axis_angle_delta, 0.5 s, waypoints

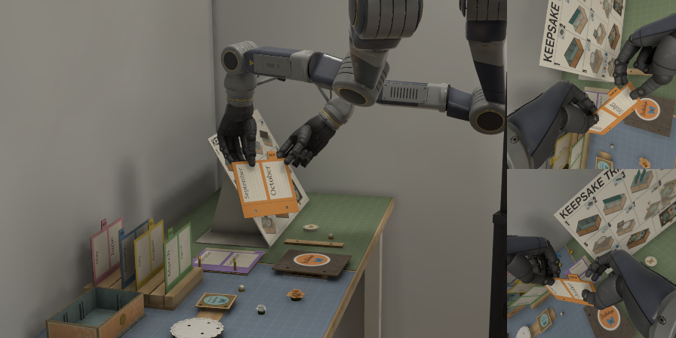R 509 -97 222, 5 82 -57, 83 -35 -44, 24, tips 15 28 124, 24 66 125, 6 66 125, -10 40 66, -21 39 60. L 543 -13 236, -41 20 -89, -78 42 46, 0, tips 15 -41 124, 20 -53 125, 4 -52 124, -12 -49 122, -28 -51 109. Base. Camera -597 1442 678, 60 -77 -24, -79 -61 -2

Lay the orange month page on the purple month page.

right position: 0.0 0.0 -0.1; rotation: -0.30 0.04 -0.95 0.1; gripper: 1.5; thumb: 0.0 0.4 0.0; index: 0.0 -0.4 0.0; middle: 0.0 -0.5 0.0; ring: 0.0 0.0 0.0; little: 0.0 0.0 0.0
left position: 0.0 -0.1 0.0; thumb: 0.1 -1.7 -0.7; index: 0.0 1.1 -0.5; middle: 0.0 0.4 -0.2; ring: 0.0 0.1 0.0; little: 0.0 -0.1 0.0
base: 0.0 0.0 0.0
